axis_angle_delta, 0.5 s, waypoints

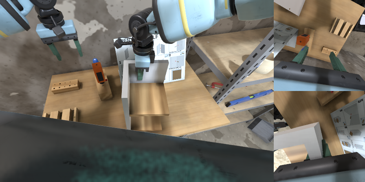R 459 53 249, 0 5 -100, 99 17 0, 18. L 470 342 310, -1 2 -100, -48 88 2, 72. Base. Head 9 53. Camera 95 11 627, 59 9 -80, 15 -99 0

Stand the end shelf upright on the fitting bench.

right position: 0.0 0.0 0.6; rotation: 0.76 0.65 0.09 1.4; gripper: 0.1
left position: -0.1 -0.1 0.0; rotation: -0.72 -0.69 0.02 0.6
base: 0.0 0.0 0.0
